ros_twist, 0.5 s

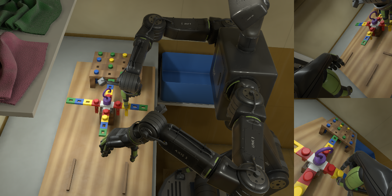R 441 9 133, 1 -1 -100, -4 -100 1, 13, tips 15 26 124, 16 64 126, 7 45 63, -10 43 56, -22 42 51. L 437 355 231, 0 2 -100, -90 44 1, 66, tips 15 -6 124, 21 -87 125, 4 -87 125, -13 -87 121, -27 -87 110. Base. Camera 388 1103 1161, -2 -74 -67, -100 -3 6

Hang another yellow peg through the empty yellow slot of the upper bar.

right_twist: {linear: {x: 0.020, y: -0.089, z: 0.065}, angular: {x: 0.00, y: 0.00, z: 0.26}}
right_gripper: {position: 0.022}
right_thumb: {thumb_x: 0.000, thumb_y: -0.003, thumb_z: 0.000}
right_index: {index_x: -0.002, index_y: 0.012, index_z: 0.000}
right_middle: {middle_x: -0.002, middle_y: -0.003, middle_z: 0.022}
right_ring: {ring_x: 0.001, ring_y: -0.004, ring_z: 0.014}
right_little: {little_x: -0.001, little_y: -0.004, little_z: 0.013}
left_twist: {linear: {x: 0.000, y: 0.000, z: 0.000}, angular: {x: 0.00, y: 0.00, z: 0.00}}
left_gripper: {position: 0.066}
left_thumb: {thumb_x: 0.000, thumb_y: 0.000, thumb_z: 0.000}
left_index: {index_x: 0.000, index_y: 0.000, index_z: 0.000}
left_middle: {middle_x: 0.000, middle_y: 0.000, middle_z: 0.000}
left_ring: {ring_x: 0.000, ring_y: 0.000, ring_z: 0.000}
left_little: {little_x: 0.000, little_y: 0.000, little_z: 0.000}
cmd_vel: {linear: {x: 0.000, y: 0.000}, angular: {z: 0.000}}
